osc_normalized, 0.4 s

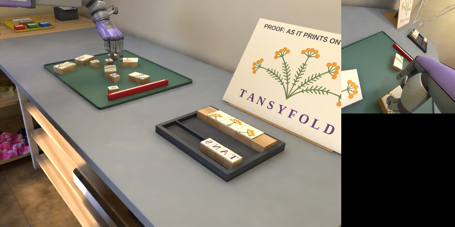R 664 188 69, 1 -1 -100, 7 -100 1, 23, tips 15 18 122, 16 77 123, 6 36 87, -9 31 79, -18 32 70. Base. Camera 99 -868 443, 55 70 -46, 79 -61 2

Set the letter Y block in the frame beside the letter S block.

[0.066, 0.440, -0.046, 0.000, 0.007, -0.272, 0.51, 0.000, 0.000, 0.000, 0.000, 0.000, 0.000, 0.000, 0.000, 0.000, 0.000, 0.000, 0.000, 0.000, 0.000, 0.000, 0.000, 0.000, 0.000]
